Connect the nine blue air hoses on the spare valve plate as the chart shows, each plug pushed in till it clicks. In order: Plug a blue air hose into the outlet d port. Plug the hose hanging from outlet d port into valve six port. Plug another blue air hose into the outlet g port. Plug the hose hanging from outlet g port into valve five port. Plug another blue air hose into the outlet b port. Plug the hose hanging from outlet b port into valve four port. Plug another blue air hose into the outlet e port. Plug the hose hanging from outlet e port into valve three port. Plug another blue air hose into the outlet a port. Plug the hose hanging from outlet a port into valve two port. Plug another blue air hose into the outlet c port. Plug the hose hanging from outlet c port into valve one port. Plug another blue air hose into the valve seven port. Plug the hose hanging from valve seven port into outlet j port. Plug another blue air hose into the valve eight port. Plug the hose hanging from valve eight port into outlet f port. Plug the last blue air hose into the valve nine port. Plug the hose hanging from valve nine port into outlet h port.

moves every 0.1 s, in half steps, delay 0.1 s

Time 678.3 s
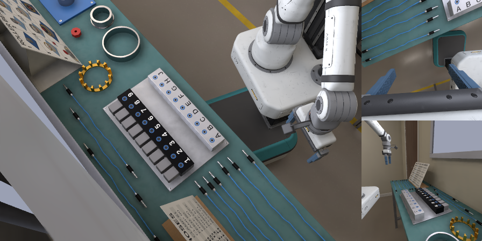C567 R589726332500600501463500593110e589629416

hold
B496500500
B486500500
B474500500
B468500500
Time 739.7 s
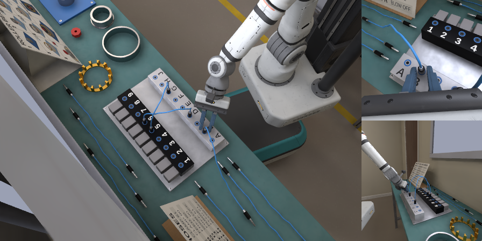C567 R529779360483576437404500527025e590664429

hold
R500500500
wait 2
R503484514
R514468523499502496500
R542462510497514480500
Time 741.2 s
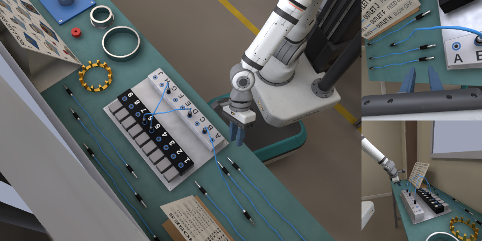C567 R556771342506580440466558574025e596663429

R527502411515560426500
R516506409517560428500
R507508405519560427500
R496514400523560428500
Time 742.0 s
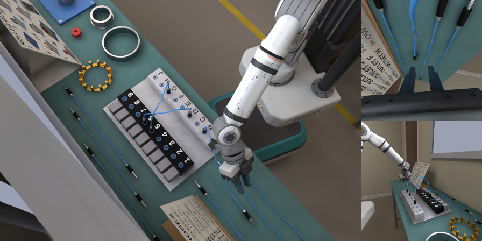C567 R558777303536576446574512566025e576677395

R506540459506514484500
R508526482
R502510493500502500500
R500502500
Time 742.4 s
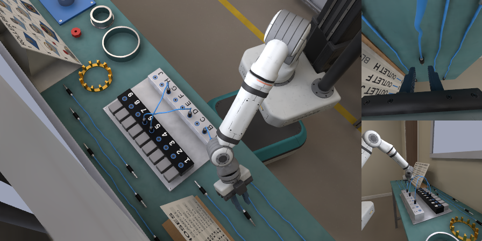C567 R559783296540574446581500559025e573681389

hold
hold
hold
R507514494
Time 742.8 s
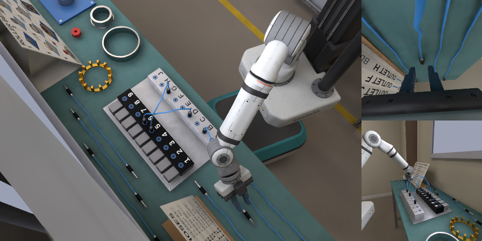C567 R559783296539575446581500559025e573681389

R513528486500500498500
R517540479
R519540477
R517534479
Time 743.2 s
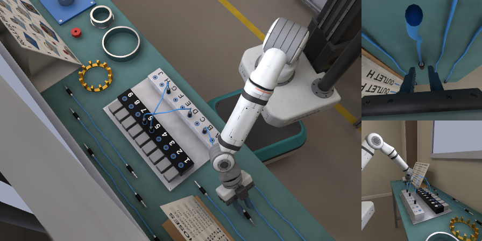C567 R562790292540574446581499559025e573684384

R513522484
R504510493
hold
R501504498500502500475
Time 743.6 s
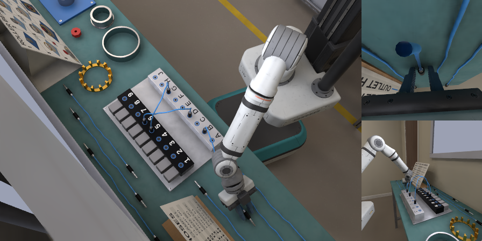C567 R563793290540574446581499559026e573686382

hold
hold
hold
hold
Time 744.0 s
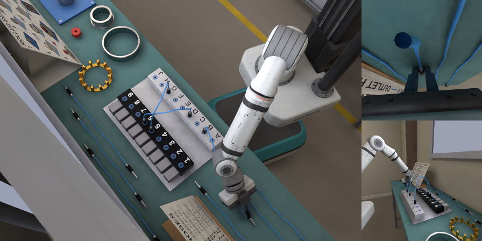C567 R564793290540574446581499558013e573686382

hold
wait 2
R493486506
R485466514503500503500
R465442533513500509500
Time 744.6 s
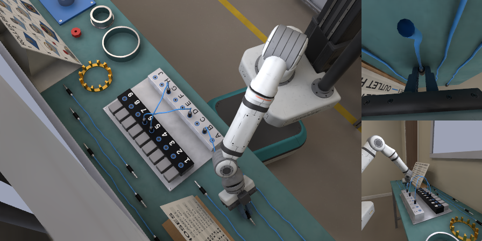C567 R563793290540574446581499558013e573686382

R445432551524500515500
R423424565538502521500
R411422574548502527500
R401424582556504533500
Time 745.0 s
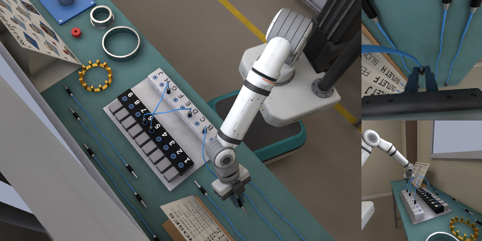C567 R553780300532585458581498558013e575679391

R394430588561504538500
R387444592564504542500
R382458596566506543500
R377478601567506545500
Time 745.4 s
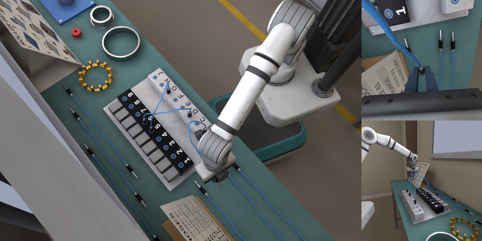C567 R532765317509599495583496555013e575677394

R377490601566506543500
R379496600562504542500
R382498598557502539500
R392504589548502533500
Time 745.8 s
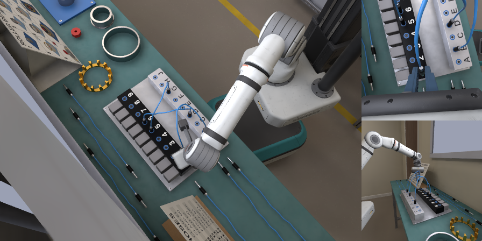C567 R508762337481590538586497550013e569683388

R408510577535502526500
R442526548522502515500
R477536522512500507500
R495528503
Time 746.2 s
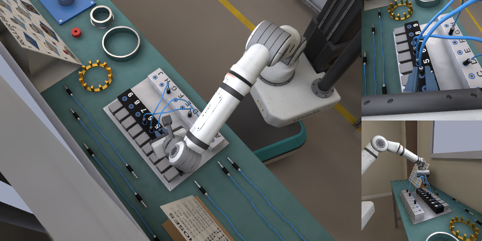C567 R489765352467573560587499549013e562688385

hold
hold
hold
hold
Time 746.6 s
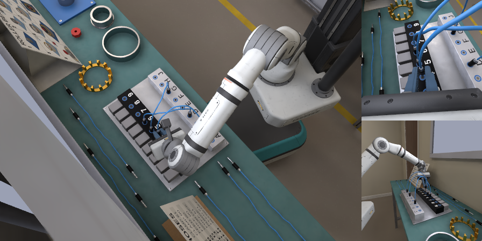C567 R489768353466571561587500549013e561690384

hold
R502500501
hold
hold
hold
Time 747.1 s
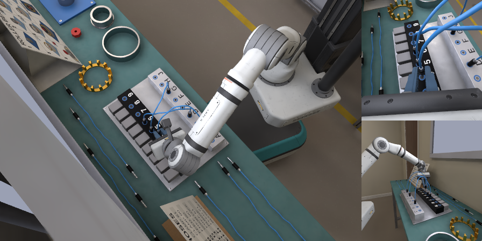C567 R489768353466571561587499549013e562689384

R500506498500500502500
R499512496503500503500
R499514496
R499512496
R502512500
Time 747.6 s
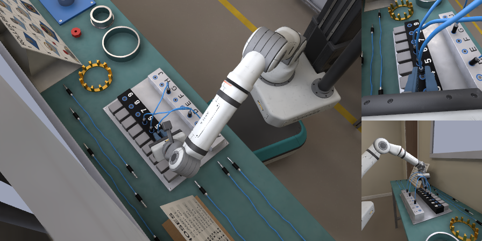C567 R489770352465570562587500549013e561691383

R502514500
R500516500
R500514500
R500510500
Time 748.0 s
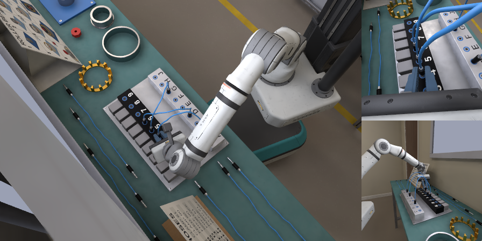C567 R489773352465570562587500549013e561691382

hold
hold
hold
R500510502
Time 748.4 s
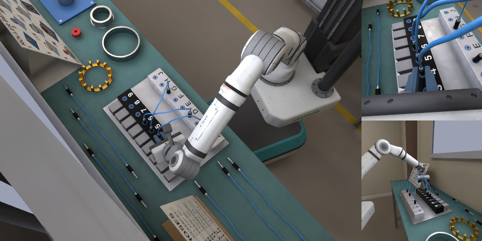C567 R489774352465570562587500549013e560692382

R500520502
R500526502
R500528502
R500532502
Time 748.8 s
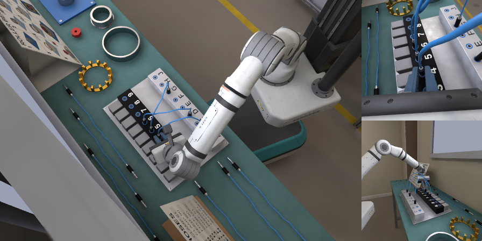C567 R489776352464570562587501549013e560693381

R500536502
hold
hold
R502508501
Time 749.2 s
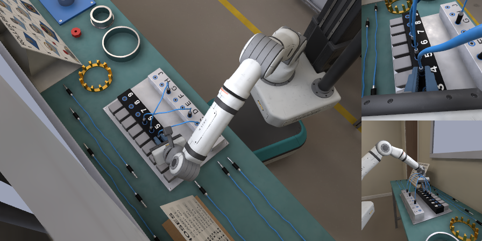C567 R489779352464569562587501549013e559694380

R502500501
R502498501
hold
hold
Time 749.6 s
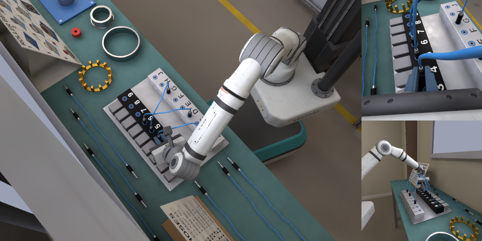C567 R489779352465570562587501549013e559693381

R502498501500500500514
R502498501500500500512
hold
hold
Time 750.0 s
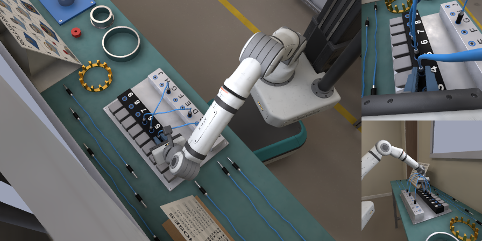C567 R489779352464570562587501549019e560693381

hold
hold
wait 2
R507484486
R518470473501498498500
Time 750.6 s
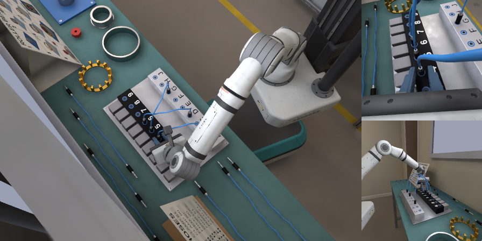C567 R489779352465570562587501549025e560693381

R537464460510482483500
R553470458519462468500
R564480459528446456500
R569492464532438449500
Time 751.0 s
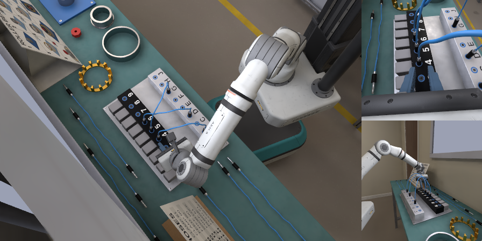C567 R496773345464570562579488560025e564692379

R568500468536434446500
R565500469536432446500
R561500472538434445500
R559500473538434445500
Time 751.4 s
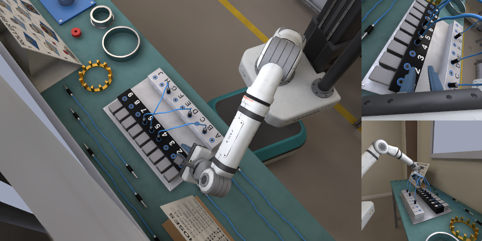C567 R509772338462569562534448579025e571691376

R557502473540434445500
R556500476540434445500
R556504476540436445500
R556504476540436445500
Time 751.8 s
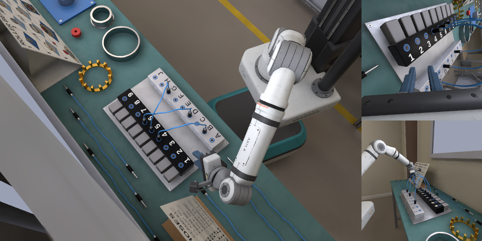C567 R523772332459567562466426558025e578691373

R557506473540436445500
R557506473540436445500
R557508473542436444500
R559510473542436446500
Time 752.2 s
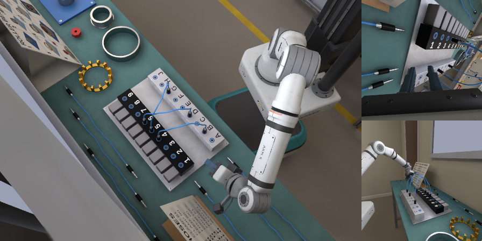C567 R533773327457566561426435518025e582692370

R563514472542436446500
R567518471542436446500
R565526473541440449500
R559534479536448454500
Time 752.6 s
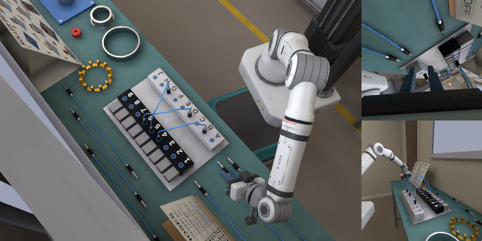C567 R546776321455565561411471465025e589694366

R532538496523466469500
R505538511511484487500
R493524512503496497500
R495510505
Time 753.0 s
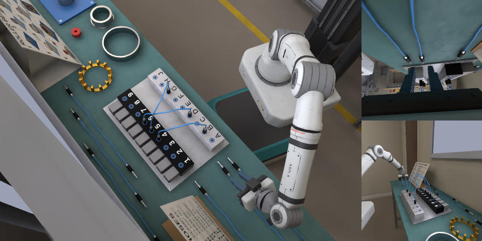C567 R553783320453564561420499440025e592697363

hold
hold
R490510511
R482522519
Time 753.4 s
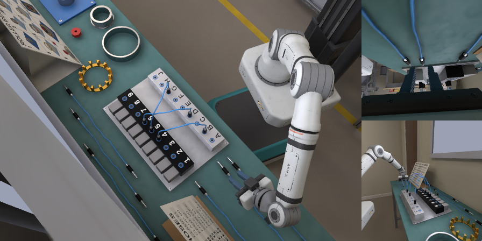C567 R552784321454564561420500440025e592697363

R474532529501500498500
R474534529
R480530526
R488520517
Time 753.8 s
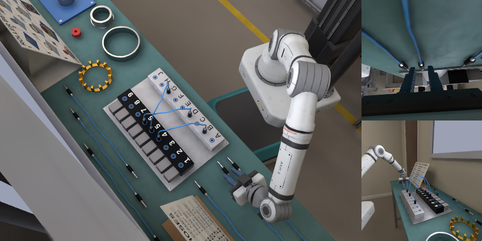C567 R547791326454564561420501440025e588697364

R494510510
hold
hold
R498502500500500500475
hold
